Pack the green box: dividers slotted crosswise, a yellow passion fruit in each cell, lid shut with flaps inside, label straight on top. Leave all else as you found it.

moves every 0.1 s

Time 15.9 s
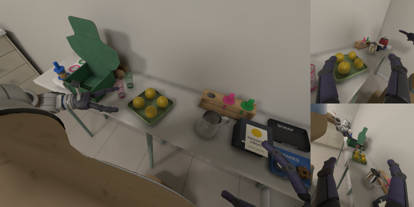C552 R553584267434507575566457562126t500426646i500574647e601585159 L460602337598507517518474405126t500575646i500426647e386582270 E534552

R500499499 L500499499
R500497499 L500496499
R500490499e503488500 L500490499e502493500
R500481499e504477499 L500482499e503485500
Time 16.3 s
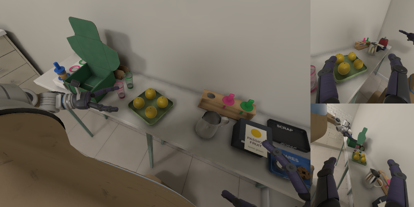C552 R553583267434507575566458562126t500426646i500574647e601586159 L460601337598507517518474405126t500575646i500426647e386583270 E534552

R500474499e505471499 L500474499e503480500
R500471499e506472500 L500470499e502480499
R500474499e504475500 L500474499e501481500
R500476499e503476500 L500476500e501480500
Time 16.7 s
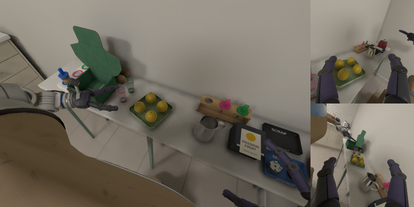C552 R553582267434507575566457562126t500426646i500574647e603583159 L460600338598507517518474405126t500575646i500426647e387585270 E534552

R500478499e502476499 L500478499e501481501
R500479499e502477499 L500479499e502481500
R500482499e501477499 L500481499e502481501
R500489499e500482499 L500488499e502485501
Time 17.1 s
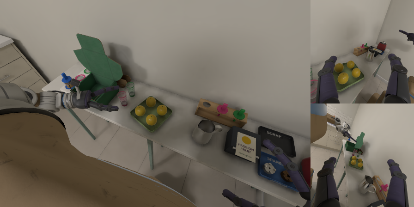C552 R553583267434507575566457562126t500426646i500574647e604582159 L460601338598507517518474405126t500575646i500426647e388585271 E534552

Re500490499
hold
hold
hold
hold
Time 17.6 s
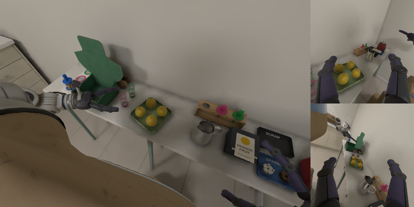C552 R553584267434507575566457562126t500426646i500574647e604581159 L460602338598507517518474405126t500575646i500426647e388585271 E534552

B500502500
B500507502
B500514504
B499522507
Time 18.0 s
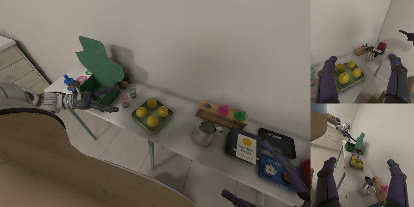C552 R553584267434507575566457562126t500426646i500574647e603581160 L460602338598507517519474405126t500575646i500426647e386585272 E534552

B499529509
B499537511
B499543512
B498550514
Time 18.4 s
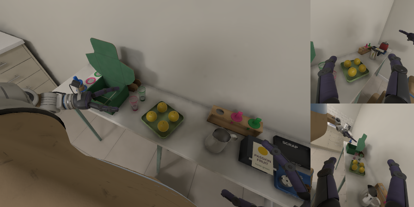C552 R553584267434507575566457562126t500426646i500574647e604581159 L460602338598507517519474405126t500575646i500426647e387585271 E534552

B498555516
B498558517
B498562518
B498565519
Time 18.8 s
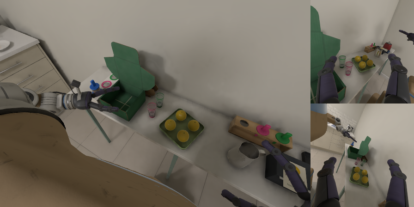C552 R553584267434507575566457562126t500426646i500574647e604581159 L460602338598507517519474405126t500575646i500426647e388585271 E534552

B498567519
B498567519
B498567519
B497566519
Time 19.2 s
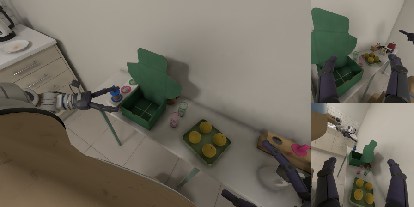C552 R553584267434507575566458562126t500426646i500574647e604581159 L460602338598507517518474405126t500575646i500426647e388585271 E534552

B497563518
B498559517
B499555516
B498551515
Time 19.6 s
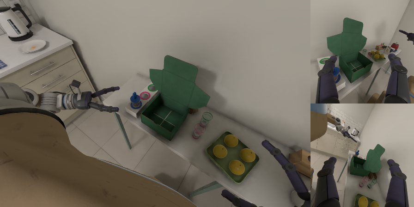C552 R553584267434507575566457562126t500426646i500574647e605581159 L461602338598507517518474405126t500575646i500426647e388585271 E534552

B498544513
B499540512
B500532509
B499525507
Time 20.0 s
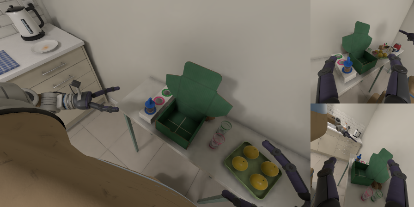C552 R553584267434507575566457562126t500426646i500574647e605581158 L461602337598507517518474405126t500575646i500426647e389585271 E534552

B499516505
B500508503
B502507503
B507516510
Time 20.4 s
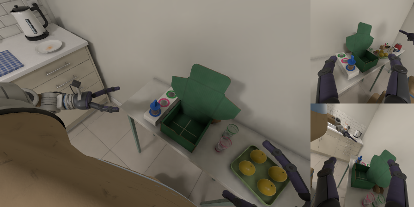C552 R553584267434507575566457562126t500426646i500574647e605581159 L461602338598507517518474405126t500575646i500426647e388585271 E534552

B514530520
B519541528
B521548533
B522550534
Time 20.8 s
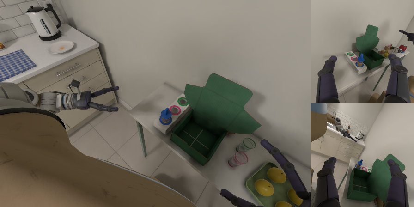C552 R552584268434507575566457562126t500426646i500574647e604582160 L460602338598507517519474405126t500575646i500426647e387584272 E534552

B519544529
B515533522
B508518512
hold
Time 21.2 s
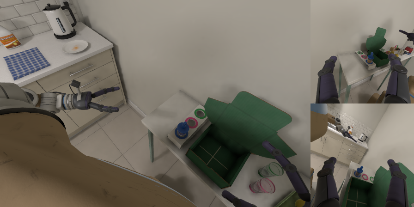C552 R553584266434507575566458562126t500426646i500574647e606581156 L461602337598507517518474405126t500575646i500426647e389584268 E534552

hold
hold
hold
hold
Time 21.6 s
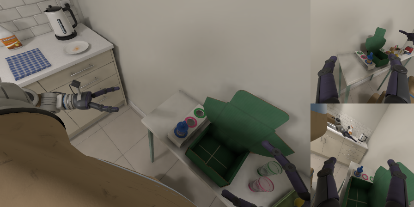C552 R553584268434507575566457562126t500426646i500574647e604581159 L460602338598507517518474405126t500575646i500426647e388585271 E534552

hold
hold
hold
E496500
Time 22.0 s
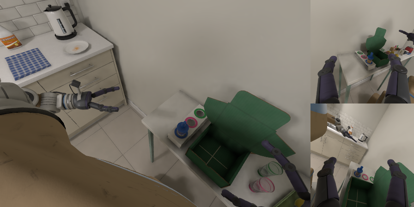C552 R553584267434507575566457562126t500426646i500574647e604581159 L460602338598507517518474405126t500575646i500426647e388585271 E534552

E477501
E446503
E411504
E385505
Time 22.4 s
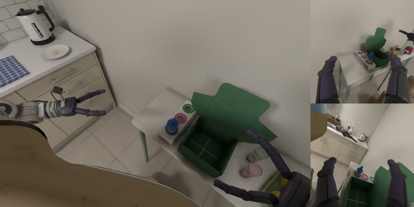C552 R546584276423507563555457572126t500426646i500574647e615581178 L443602330594507533534474410126t500575646i500426647e383584252 E524553

E376506
E385505
E413504
hold
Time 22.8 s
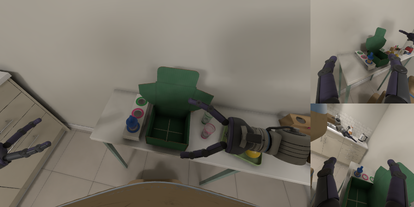C554 R520583293402507520515457589126t500426646i500574647e627581238 L404601293568507573572474436126t500575646i500426647e387584196 E497554

hold
hold
hold
hold
hold
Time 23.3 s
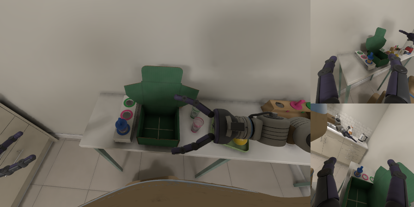C554 R515583294401507512508457590126t500426646i500574647e626581248 L399601285562507578577474442126t500575646i500426647e390584187 E492554

hold
Re503496503
Re509487509
Re513479514
Re513476517
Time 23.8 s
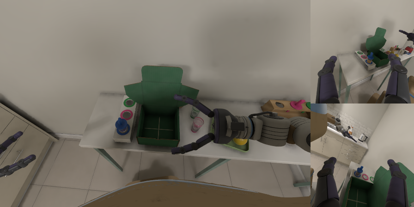C554 R515583294401507512508457590126t500426646i500574647e629576251 L399601285562507578577474442126t500575646i500426647e390584187 E492554

Re511477517
Re509479516
Re506481515
Re505483514
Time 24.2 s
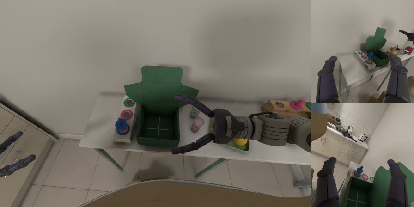C554 R515583294401507512508458590126t500426646i500574647e633567258 L399601285562507578577474442126t500575646i500426647e390584187 E492554

R510500501499500498500t500512500i500488500 L508500503499502503500t500488500i500512500
R526504504497501495500 L522501510498507507500
R544508507495502491500t500510499i500490499 L536501517498511511500t500489499i500511499
R555510510493502489500t500507499i500490499 L544502520497513513500t500493499i500510499
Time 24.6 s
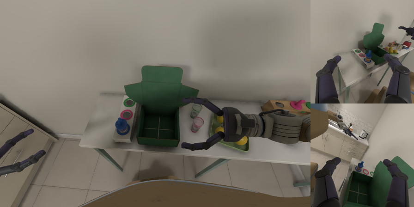C554 R525585296402515513506461592107t500438646i500562647e638552259 L407602289567514573574479436107t500562646i500438647e388585190 E492554

R559512514492502487500t500506500i500489500 L547502521496514515500t500494500i500512500
R559514520492502486500t500506500i500488500 L548503522496515515500t500495500i500513500
R552518529491502485500t500506500i500488500 L547503523496515515500t500494500i500513500
R541522541491502485500t500507500i500488500 L548503523496515515500t500493500i500512500
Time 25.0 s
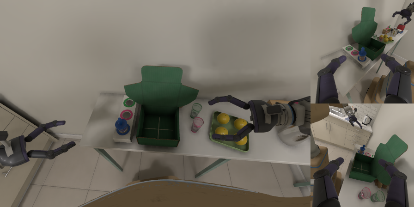C554 R548592305407535512502471596085t500446646i500548647e640530259 L427604298576532557562490422085t500555646i500453646e381586205 E492554

R527523551492503485500t500508500i500488500 L546502521496514515500t500492500i500512500
R518523557492504486500t500508500i500488500e488572521 L547502521496514515500t500492500i500512500
R511522557492504486500t500508500i500488500e475564542 L546502520496514515500t500492500i500512500e492490572
R506523557492502486500t500508500i500488500 L546502521496514515500t500492500i500512500e496483577
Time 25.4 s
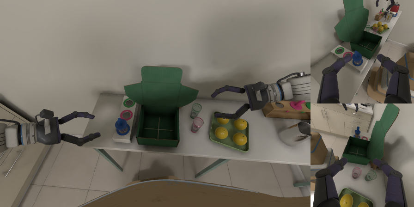C554 R558603327416553511502482598061t500456646i500534647e635554267 L447606306577551539547497412061t500544646i500467647e377586231 E492554

R502525554492501486500t500509500i500488500 L545503521496514515500t500491500i500512500e506479581
R496527550492501486500t500512500i500488500e457504564 L547502521497515515500t500488500i500512500e519476584
R491530543493501486500t500512500i500490500e457492557 L547503520497515516500t500488500i500506500e529471580
R489532536494502486500t500512500i500495500e454490550 L546502519497514515500t500488500i500505500e536464575
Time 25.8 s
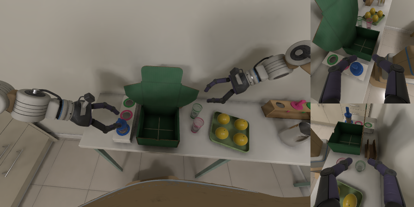C554 R558615347426567505502494600034t500469646i500520647e619558290 L466608314570568521528500404034t500531646i500480647e383576263 E492554

R487531529495502488500t500512500i500496500e454491542 L541501517497512513500t500488500i500504500e538462563
R488526521496501490500t500504500i500496499e457493533 L532501513497510511500t500494500i500501500e536467546
R491517514498501493500t500509496i500482493 L521501509498507508500t500494498i500513496e527475531
R494508506t500502499i500497499 L510499504t500497500i500501500e514483516
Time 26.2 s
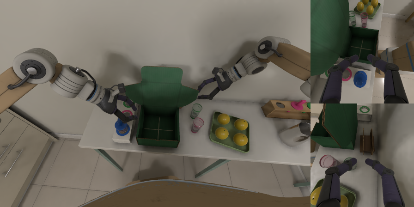C554 R554626357435576501503500600015t500480645i500512645e602555303 L480610320560579508514500401018t500520646i500485646e396563282 E492554

R497502501t500510497i500489495 L503498500t500494498i500508497
R498499498t500499502i500509503 Lt500499501i500495502
Rt500497502i500506503 Lt500497499i500504499
R499499497500500499500t500498502i500509503 Lt500500501i500495502
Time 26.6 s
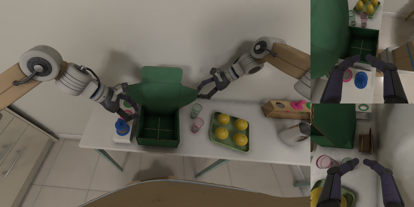C554 R553628358436577502503500600012t500483645i500512645e601555305 L481610321560580508513500401012t500516645i500488646e397561284 E492554

R499498498 Lt500500501
hold
hold
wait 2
R498497496
